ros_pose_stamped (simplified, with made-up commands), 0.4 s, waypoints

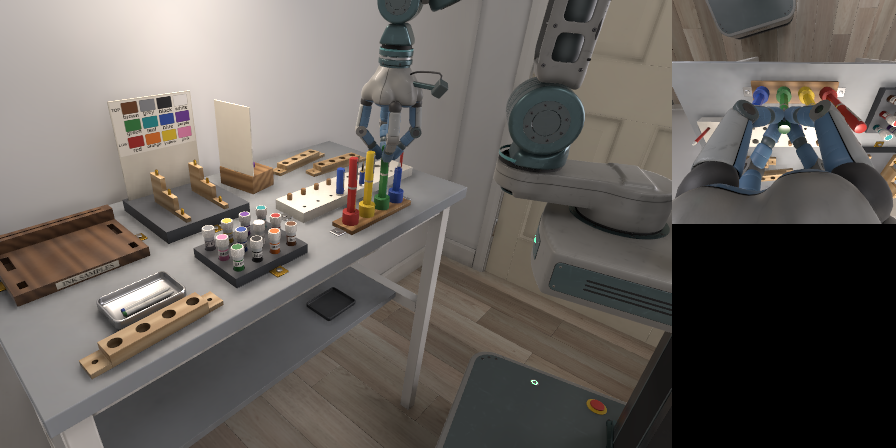R 473 94 131, 0 0 -100, 85 52 0, 9, tips 0 -13 156, 14 0 156, 0 15 156, -15 0 156. Base. Camera 173 850 408, 41 -77 -48, -87 -49 4
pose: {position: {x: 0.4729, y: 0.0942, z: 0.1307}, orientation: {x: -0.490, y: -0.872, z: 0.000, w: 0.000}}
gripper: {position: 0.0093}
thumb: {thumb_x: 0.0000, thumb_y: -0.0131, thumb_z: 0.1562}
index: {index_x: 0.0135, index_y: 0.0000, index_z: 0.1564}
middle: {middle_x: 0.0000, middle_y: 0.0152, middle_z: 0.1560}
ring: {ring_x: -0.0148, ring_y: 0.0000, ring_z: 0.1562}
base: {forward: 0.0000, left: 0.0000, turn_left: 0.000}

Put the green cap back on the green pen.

pose: {position: {x: 0.4712, y: 0.0940, z: 0.1161}, orientation: {x: -0.486, y: -0.874, z: 0.000, w: 0.000}}
gripper: {position: 0.0000}
thumb: {thumb_x: 0.0000, thumb_y: 0.0079, thumb_z: 0.1432}
index: {index_x: -0.0185, index_y: 0.0000, index_z: 0.1334}
middle: {middle_x: 0.0000, middle_y: -0.0160, middle_z: 0.1343}
ring: {ring_x: 0.0163, ring_y: 0.0000, ring_z: 0.1341}
